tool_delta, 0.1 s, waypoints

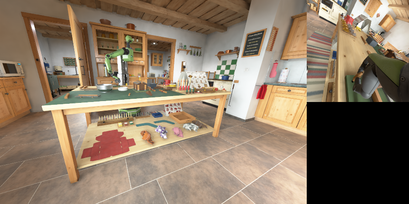R -607 188 1800, 10 99 -2, 98 -10 -17, 3, tips 18 34 106, 18 57 108, 6 45 63, -10 43 55. Base. Camera 988, 1 27 96, 100 -2 0

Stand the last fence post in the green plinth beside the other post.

R500500502499500502497t501507497i502493496m500500500r500500500 B501500500
